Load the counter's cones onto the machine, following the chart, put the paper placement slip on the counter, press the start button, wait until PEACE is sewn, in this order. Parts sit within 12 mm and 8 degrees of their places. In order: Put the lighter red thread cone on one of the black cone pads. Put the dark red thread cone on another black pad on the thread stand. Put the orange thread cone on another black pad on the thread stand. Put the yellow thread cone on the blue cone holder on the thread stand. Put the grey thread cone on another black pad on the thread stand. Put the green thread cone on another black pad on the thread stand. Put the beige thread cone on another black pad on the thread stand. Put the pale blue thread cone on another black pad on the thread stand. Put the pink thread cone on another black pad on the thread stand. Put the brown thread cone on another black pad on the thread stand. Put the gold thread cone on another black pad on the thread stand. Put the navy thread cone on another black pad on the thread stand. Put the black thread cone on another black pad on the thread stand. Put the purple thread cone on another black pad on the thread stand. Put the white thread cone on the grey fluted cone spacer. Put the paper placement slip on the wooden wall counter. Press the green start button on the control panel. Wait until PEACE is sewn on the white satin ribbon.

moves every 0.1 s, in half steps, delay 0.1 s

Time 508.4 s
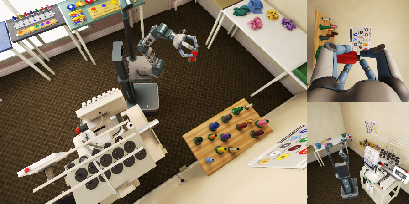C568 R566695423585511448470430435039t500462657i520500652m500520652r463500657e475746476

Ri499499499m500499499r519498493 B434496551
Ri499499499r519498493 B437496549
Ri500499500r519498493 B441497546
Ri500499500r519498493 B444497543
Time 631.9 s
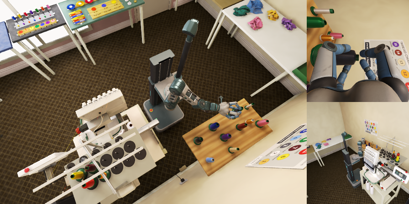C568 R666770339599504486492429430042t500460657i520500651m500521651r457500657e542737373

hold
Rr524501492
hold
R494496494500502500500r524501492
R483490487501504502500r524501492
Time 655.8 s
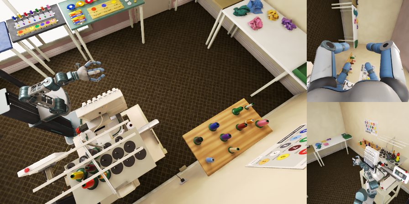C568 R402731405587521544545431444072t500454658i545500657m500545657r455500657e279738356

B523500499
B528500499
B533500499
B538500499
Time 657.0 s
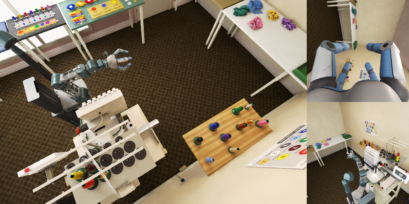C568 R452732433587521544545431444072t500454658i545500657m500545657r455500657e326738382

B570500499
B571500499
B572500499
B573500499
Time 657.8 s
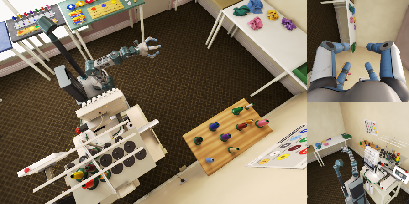C568 R508732463588521544545431443072t500454658i545500657m500545657r455500657e381738413

B569500499
B566500499
B563500499
B560500499
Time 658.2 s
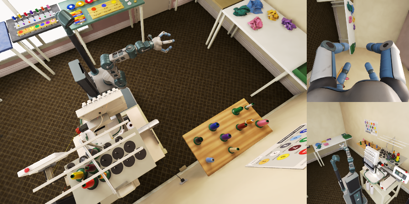C568 R535732477588521543545431443072t500454658i545500657m500545657r455500657e408738427

B557500499
B553500499
B549500499
B545500499
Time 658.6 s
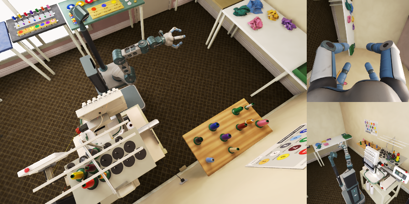C568 R556732488588521543544431443072t500454658i545500657m500545657r455500657e430738439

B540500500
B535500500
B529500500
B524500500
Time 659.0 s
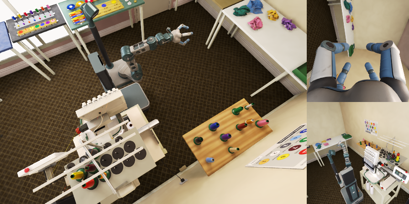C568 R570732495588521543544431443072t500454658i545500657m500545657r455500657e446738448

B518500500
B513500500
B507500500
hold
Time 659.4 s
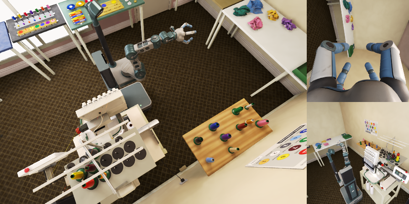C568 R578732499588521543544431443072t500454658i545500657m500545657r455500657e454738452

hold
hold
B502500497
B506500492
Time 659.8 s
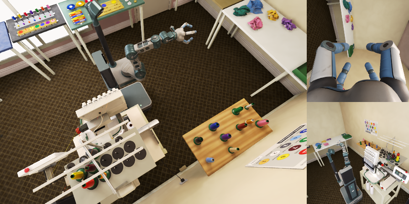C568 R578732499588521543544431443072t500454658i545500657m500545657r455500657e454738452

B509500484
B513500477
B517500471
R502500499 B521499465
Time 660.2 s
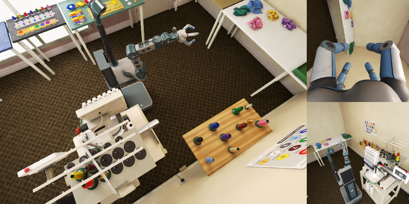C568 R583731493590521538541431441072t500454658i545500657m500545657r455500657e457738452

B524499459
R500500497 B527499454
B531499449
B534498443
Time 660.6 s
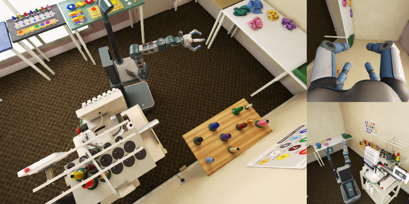C568 R595731476594521526533431436072t500454658i545500657m500545657r455500657e464738452

B537498438
R500500497 B539497435
B542497432
B544497428
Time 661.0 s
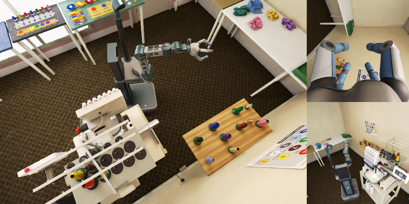C568 R608732448598521507520431431072t500454658i545500657m500545657r455500657e474738450

B546497426
R501500498 B547496422
B548496420
B549496420
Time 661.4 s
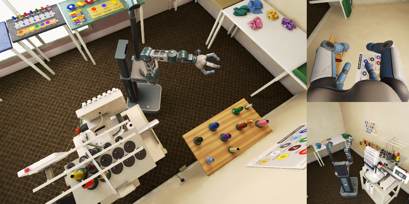C568 R616732411596521484503431428072t500454658i545500657m500545657r455500657e487738445

B550496420
B551496418
B550496417
B550496418
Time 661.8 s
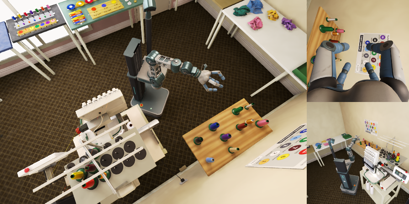C568 R616732371589521460485431429072t500454658i545500657m500545657r455500657e499738437

B549496419
B549496421
B547496423
B546496426
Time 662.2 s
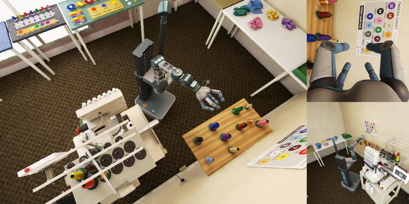C568 R605732333577521439468431435072t500454658i545500657m500545657r455500657e509738426

B544496429
B542496432
B539497436
B537497442
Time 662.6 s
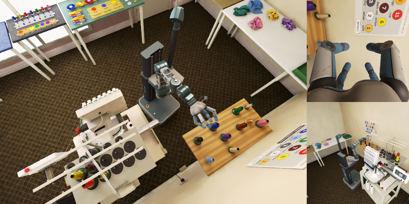C568 R588732302561521424454431444072t500454658i545500657m500545657r455500657e514738414

B534497446
B531497450
B528498457
R501500502 B524498464
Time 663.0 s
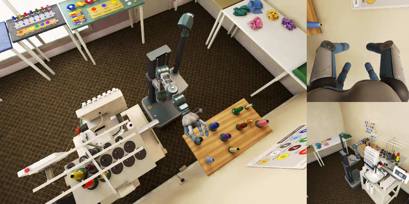C568 R570732281547521414445431453072t500454658i545500657m500545657r455500657e517738404

B520498469
B517498474
B514498481
B510499487
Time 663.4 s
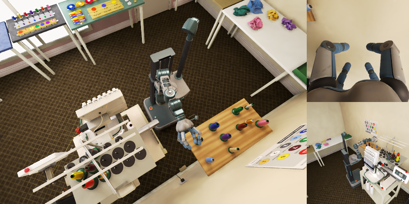C568 R558732271538521410441431459072t500454658i545500657m500545657r455500657e518738397

R504498502 B505499493
R502498503 B503499497
B511499500
B525499504
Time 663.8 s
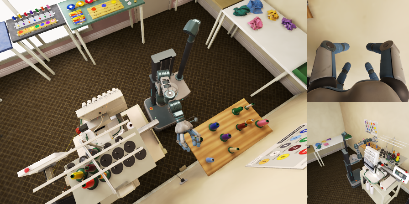C568 R557731269537521409440431460072t500454658i545500657m500545657r455500657e518738395

B539499514
B546500522
B546501524
B537501522
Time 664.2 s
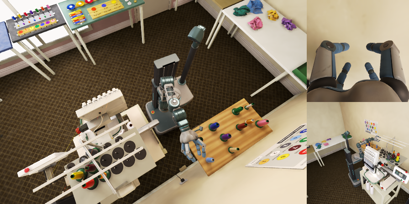C568 R566732252538521410441431459072t500454658i545500657m500545657r455500657e524738381

R499498503 B522501516
R496496505
hold
hold
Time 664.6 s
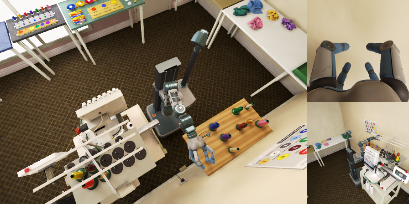C568 R575732246541521411442431457072t500454658i545500657m500545657r455500657e531738371

hold
R502502499
hold
hold
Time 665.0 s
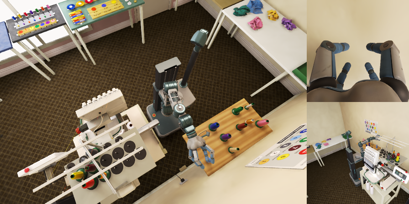C568 R575732246541521411442431457072t500454658i545500657m500545657r455500657e530738371

hold
hold
R513506506500494500500 B500500500
R529514515499488498500
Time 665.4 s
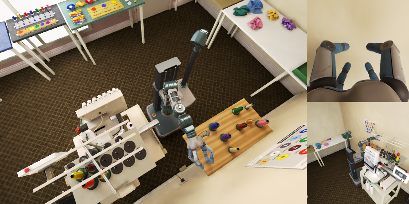C568 R574732246541521411442431457072t500454658i545500657m500545657r455500657e530738371

R549522523496480498500
R567528533496474498500
R587536542497468499500
R601540549499464498500
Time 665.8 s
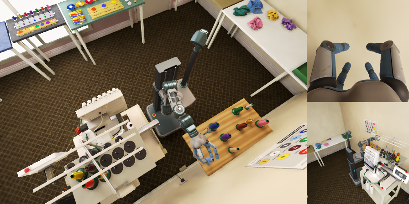C568 R586737252554518418448430450072t500454658i545500657m500545657r455500657e529738372

R607542555499462498500
R605542556499464498500
R605542559499464498500
R605542563499466498500
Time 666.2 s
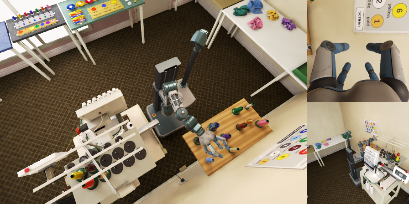C568 R609745264574517435462430439072t500454658i545500657m500545657r455500657e529738370

R602544565499468498500
R601544568499468498500
R598542570499468498500
R596542574499470498500
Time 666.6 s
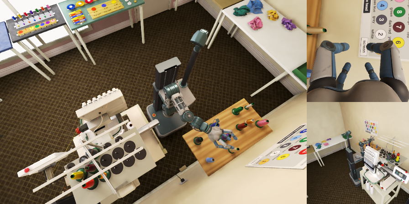C568 R631754279587515454476430433072t500454658i545500657m500545657r455500657e532737365

R593544578499470498500
R590544580500472496500
R587544582500474496500
R586542585500474496500
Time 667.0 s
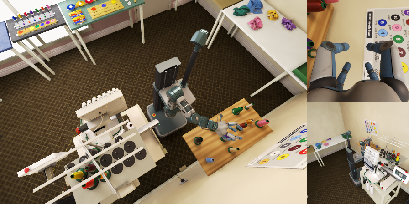C568 R648763293595513470488430430072t500454658i545500657m500545657r455500657e538737359

R584542589499476498500
R580544591501476497500
R577544593500476496500
R574544595500478496500
